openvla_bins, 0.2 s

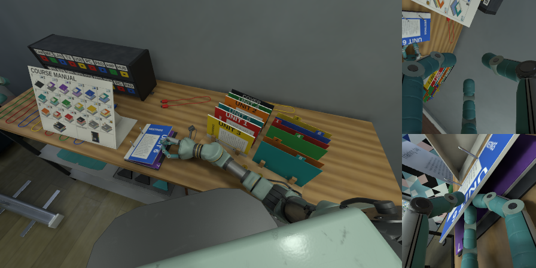R -165 46 738, -94 -14 31, 15 64 75, 11, tips 0 -15 146, 10 9 145, -10 8 144. L -467 -111 376, 35 -29 89, -65 -76 1, 40, tips 0 28 147, 24 -14 146, -24 -14 146. Base. Head -13 52. Camera 653, 0 -61 -79

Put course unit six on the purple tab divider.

138 128 121 128 128 128 48 128 128 128 129 128 128 124 129 129 128 128 128 128 128 128 73 128 128 128 128 128 128 128 128 128 128 128 128 128 128
